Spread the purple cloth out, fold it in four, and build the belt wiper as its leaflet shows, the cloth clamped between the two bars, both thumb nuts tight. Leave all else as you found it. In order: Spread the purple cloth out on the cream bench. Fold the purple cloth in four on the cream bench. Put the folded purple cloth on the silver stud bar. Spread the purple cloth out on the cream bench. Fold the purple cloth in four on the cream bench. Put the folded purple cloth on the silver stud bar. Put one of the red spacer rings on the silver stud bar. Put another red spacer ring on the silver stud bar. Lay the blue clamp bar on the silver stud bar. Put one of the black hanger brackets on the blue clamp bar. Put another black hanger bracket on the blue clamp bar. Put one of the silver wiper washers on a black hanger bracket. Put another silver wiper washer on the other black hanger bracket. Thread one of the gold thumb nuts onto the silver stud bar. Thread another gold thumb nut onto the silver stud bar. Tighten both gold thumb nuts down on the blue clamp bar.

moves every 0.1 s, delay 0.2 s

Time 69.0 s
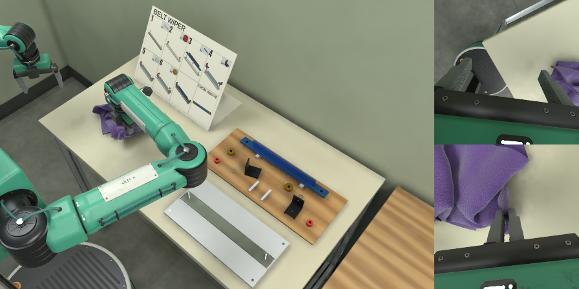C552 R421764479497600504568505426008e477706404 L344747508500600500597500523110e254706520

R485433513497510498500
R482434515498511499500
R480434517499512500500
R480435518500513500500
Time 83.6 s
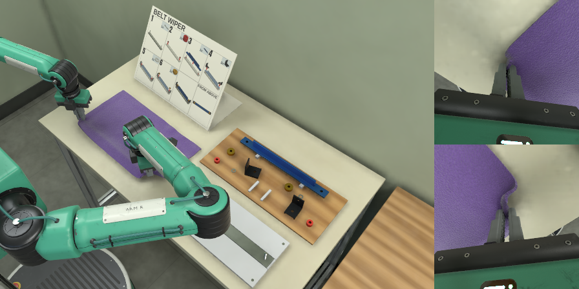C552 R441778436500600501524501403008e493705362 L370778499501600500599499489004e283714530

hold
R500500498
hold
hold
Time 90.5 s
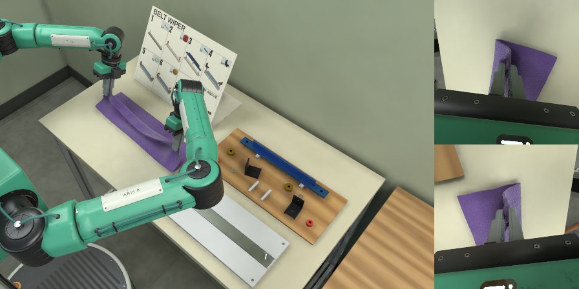C552 R464767456475593471439462430007e488703380 L393766522476593472562537569007e315710530

hold
hold
R503504503499500501500 L505504503499500501500
R507510507498501502500 L510511507499500502500
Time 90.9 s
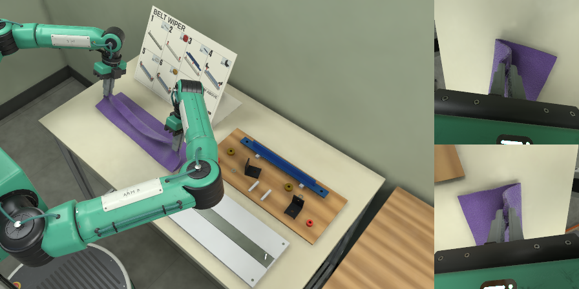C552 R464767456475593471439462430007e488703380 L394766522476593472562537569007e315710530

R509516509 L513516509498500503500
R508517508498500502500 L511517508498500503500
R505516505 L507517505
R502516502499500501500 L504516502499500501500
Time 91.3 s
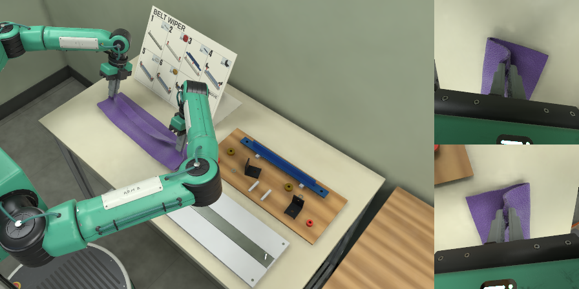C552 R468773459473591469439459432007e487707385 L398772526472591469560541568007e322713529

R500510501 L501510501
hold
hold
hold
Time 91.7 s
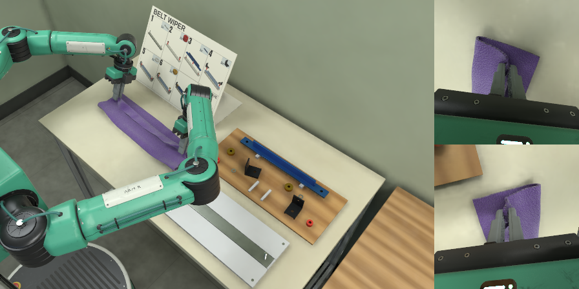C552 R468777460472591468440457432007e486710387 L399777527472590468560543568007e324715528

hold
R497498496500500500518 L497497496500500500519
R495496493500500500538 L494495494500500500539
R494494492 L493494492
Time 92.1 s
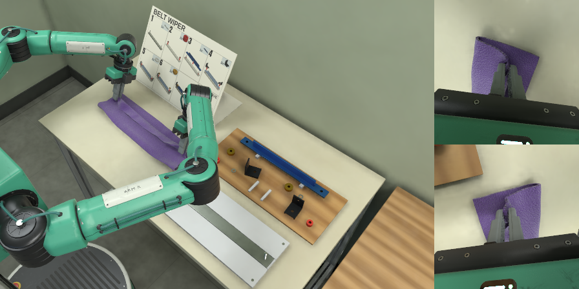C552 R468777460472591468440458432011e486710386 L399777526472591468560542568019e324715528

R494493494 L494493494
R499488500 L500488500
R506482505 L506482507500501500514
R512476505500498499500 L509477510502508498500
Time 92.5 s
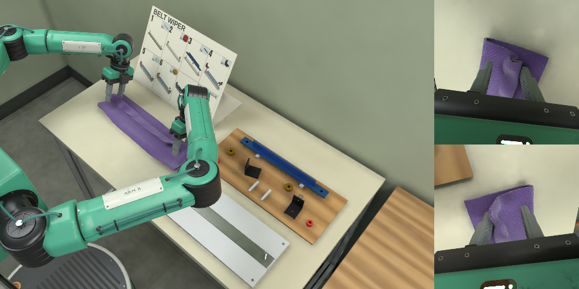C552 R467773459472591468440458432045e487708385 L398773525472591469560542568056e322714529

R514474499501496499500 L506478510504516495500
R514477486503493498500 L501485506506528491500
R515481472505490496500 L495493502507537488500e489488503
R518483459507486495500 L493498498506543485500
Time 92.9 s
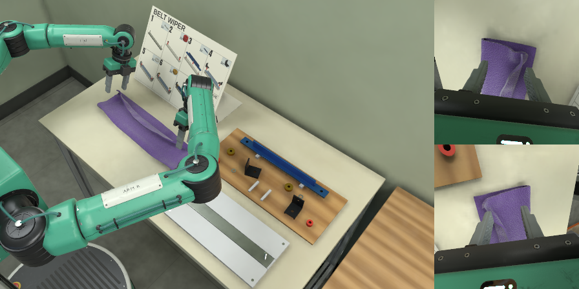C552 R473764456476592469444461427045e487704383 L400766529473595483581532549060e323709529

R520481453508484495500e511487449 L493498497504545483500
R521481450508483495500e508487445 L494499496501546482500
R521480450508482495500 L495498495498547482500
R521480449508482496500 L494499493495546484500
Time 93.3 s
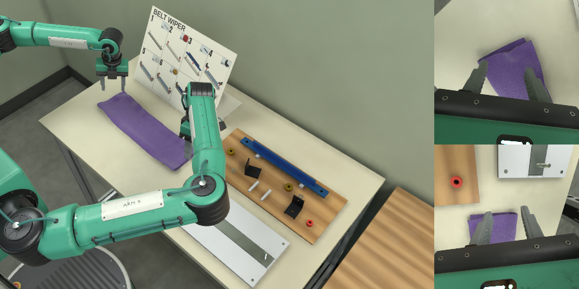C552 R481757437489597476461474412045e492698361 L397766527493600500599507490060e311707531

R521479450509482497500 L494498493493544485500
R521480450509482498500 L494499493493536488500
R520480450509483498500 L496498494494526492500
R518481453508484499500 L498499496496514496500
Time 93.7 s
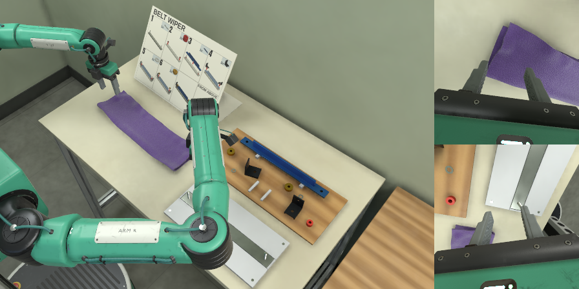C552 R489750419497599487481486403045e492697334 L395765525510599493580488441060e298711531

R516483458507485499500e485502449
R513486468506488500500e487502462
R508490477504492500500 L498499500500500500500
R503495488
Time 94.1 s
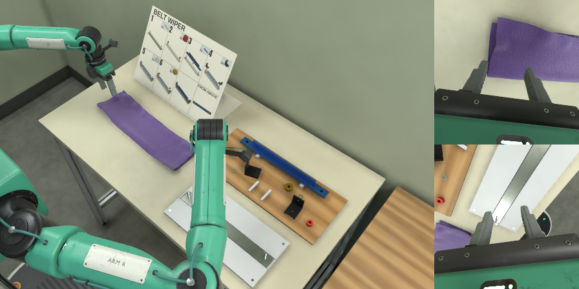C552 R496743402500600498502498400045e486699312 L395765524512599488572483432060e296712531

R500498496500499500500 L499500500
hold
R499499500
L499501499
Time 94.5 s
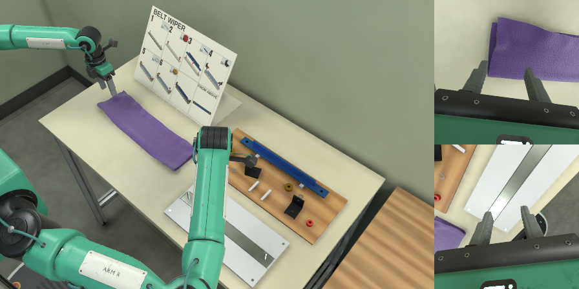C552 R498742399500600500506500400045e485700309 L395765524512599488572483432060e296712531

L500508501
L501516502
L502523504
L502524504500500499500
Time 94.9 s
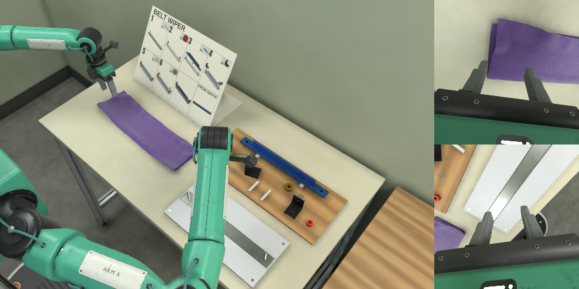C552 R497742399500600500506500400045e485700309 L395769525512599488572483432060e296714531

L501522503
L500517501
L499515500
L499513500
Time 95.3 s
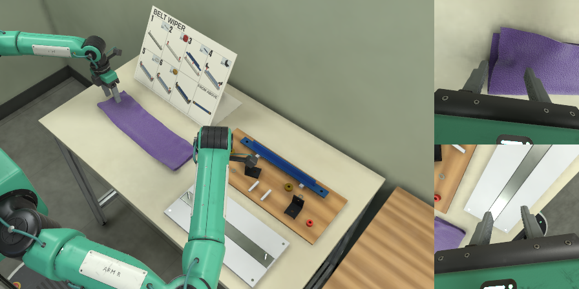C552 R498742399500600500506500400045e485700309 L396778526513598488571482432060e297718531

L499507500
hold
hold
hold
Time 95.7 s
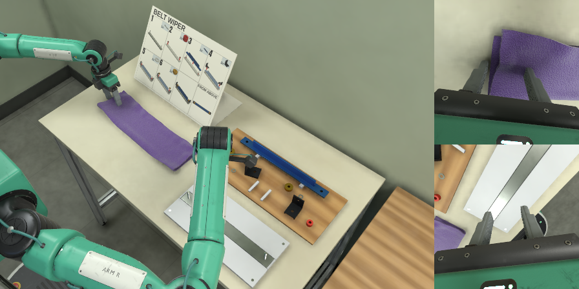C552 R497742399500600500506500400045e485700309 L396780526512599489572483432059e298719531

L501503498499500499490
L502502496499500499490
L504501495499500499490
L504500494499500499490
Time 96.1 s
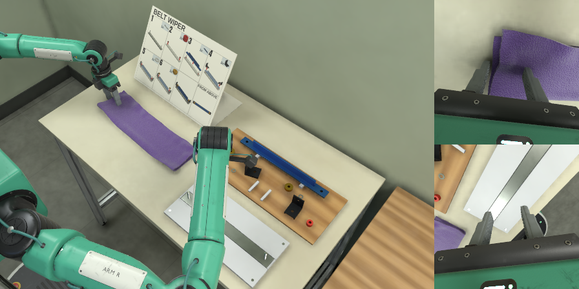C552 R497742399500600500506500400045e485700309 L397780526512599489572484432050e298719531

L505499494499500499490
L504499494500500499490
L503498496500500499490
L502498496500500500490
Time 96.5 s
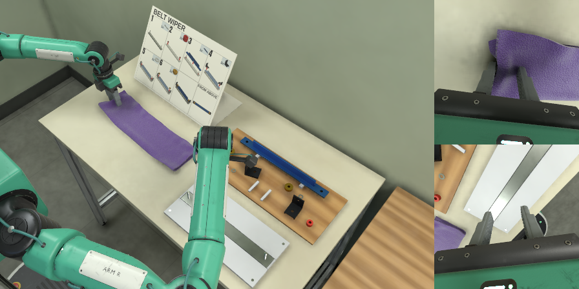C552 R498742399500600500506500400045e485700309 L399780524513599488572483432031e300719531

L502498496500500500490
L502499497500500500490e506498500
L501499498500500500492e505498500
L500499499500500500494e503499500
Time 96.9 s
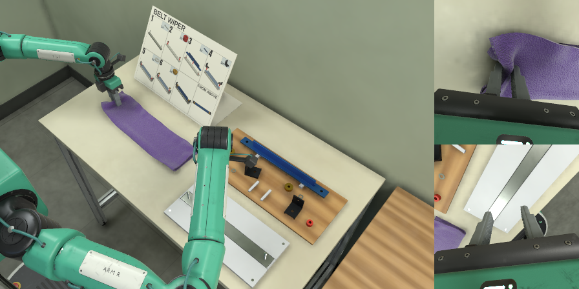C552 R498742399500600500506500400045e485700309 L400780523513598488572483432012e301719531

L499500499500500500495e502500500
L499500500500500500495
hold
hold
L502490496502500501500
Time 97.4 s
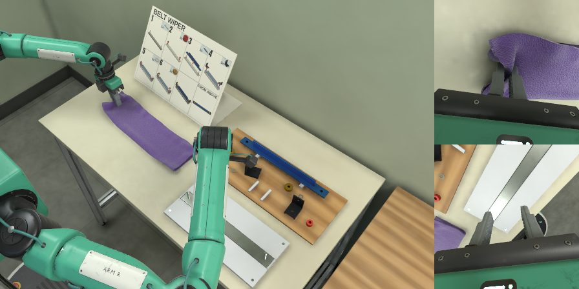C552 R498742399500600500506500400045e485700309 L400780523513599488572483432008e301718531

L505480493504500503500
L510467488506500506500
L513461485508500508500
L518458481508500508500
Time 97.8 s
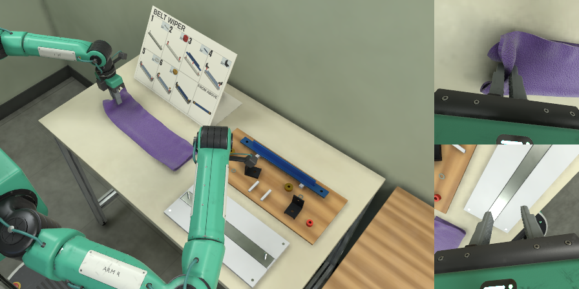C552 R497742399500600500506500400045e485700309 L403773520508599493572489432008e306714531

L520460478507500507500
L524462474506500506500
L527466471506500505500
L531470467506500505500
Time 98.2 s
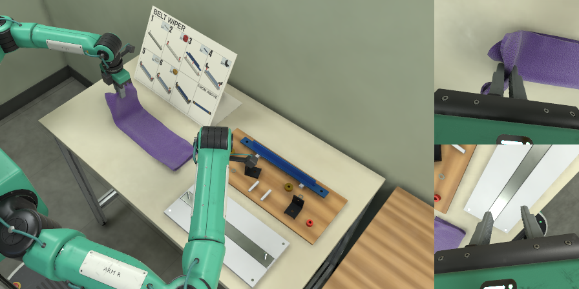C552 R498742399500600500506500400045e485700309 L412756511498600502573503431008e322704529

L534476464505500505500e554479477
L537485461505500505500
L538493459505500504500
L538501458504500503500
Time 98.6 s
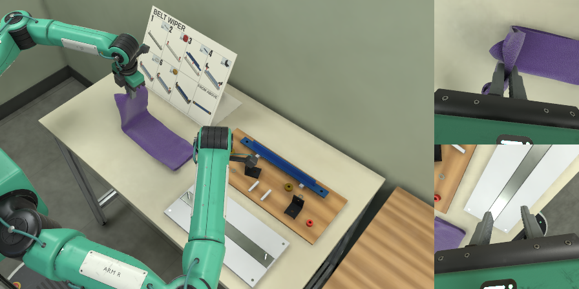C552 R498742399500600500506500400045e485700309 L427747497490599510572514432008e344696520

L538506459504500503500
L536512461503501503500
L533516464503501502500
L530520467502500501500
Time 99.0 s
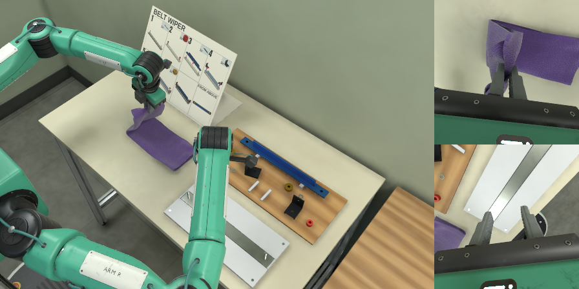C552 R498742399500600500506500400045e485700309 L445750479483597515571523433008e366696506

L527521471502500500500
L521519477502500500500
L515515483
L507507491
